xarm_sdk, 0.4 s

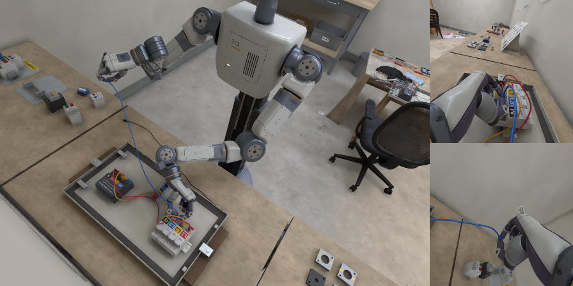R 504 -348 323, 36 -49 -79, 85 -19 50, 0, tips 18 36 106, 19 56 108, 7 45 62, -10 43 56, -22 42 51. L 651 141 92, 72 30 -63, 35 -94 -5, 0, tips 19 -36 106, 19 -56 108, 7 -45 62, -10 -43 56, -22 -41 51. Base. Camera 938 361 942, -58 -29 -76, -58 80 14
right.set_servo_cartesian([503.6, -348.1, 323.4, 147.8, 20.3, 65.1])
right.set_gripper_position(0)
right.move_thumb(18.4, 36.2, 106.4)
right.move_index(18.8, 55.5, 108.2)
right.move_middle(6.8, 45.1, 62.3)
right.move_ring(-10.0, 43.4, 56.1)
right.move_little(-21.9, 41.6, 50.5)
left.set_servo_cartesian([651.3, 140.7, 91.8, -175.5, -50.7, 16.9])
left.set_gripper_position(0)
left.move_thumb(18.7, -36.2, 106.4)
left.move_index(18.7, -55.6, 108.4)
left.move_middle(6.7, -45.1, 62.4)
left.move_ring(-9.9, -42.9, 56.0)
left.move_little(-21.8, -41.3, 51.0)
base.move(0.0, 0.0, 0.0)

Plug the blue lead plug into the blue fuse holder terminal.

right.set_servo_cartesian([503.7, -348.0, 323.6, 147.8, 20.3, 65.1])
right.move_thumb(21.3, 59.0, 89.7)
right.move_index(23.7, 33.8, 90.8)
right.move_middle(6.8, 45.2, 62.2)
right.move_ring(-10.1, 43.6, 56.0)
right.move_little(-21.5, 41.7, 50.5)
left.set_servo_cartesian([651.0, 140.8, 81.2, -175.6, -50.7, 17.0])
left.move_thumb(22.1, -59.5, 90.1)
left.move_index(23.9, -33.9, 90.5)
left.move_middle(6.8, -45.2, 62.4)
left.move_ring(-10.0, -43.1, 55.9)
left.move_little(-21.4, -41.3, 50.9)
base.move(0.0, 0.2, 0.0)
